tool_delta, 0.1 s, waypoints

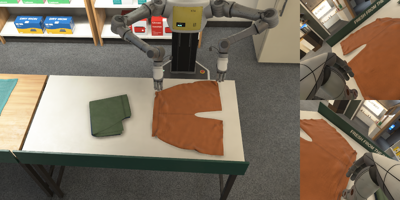R 2 1574 1328, 0 100 -1, -7 -1 -100, 31, tips 15 27 134, 25 75 135, 6 74 135, -11 75 131. L 403 1575 1391, 0 100 -1, 10 1 99, 32, tips 15 -27 134, 25 -75 135, 6 -75 135, -11 -76 131. Base. Camera 1693, -3 79 61, 100 4 0

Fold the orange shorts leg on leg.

R485486531500500500499t500500500i500500500m500500500r500500500 L513531530499501501499t499500500i501500500m500500500r500501500 B500499500
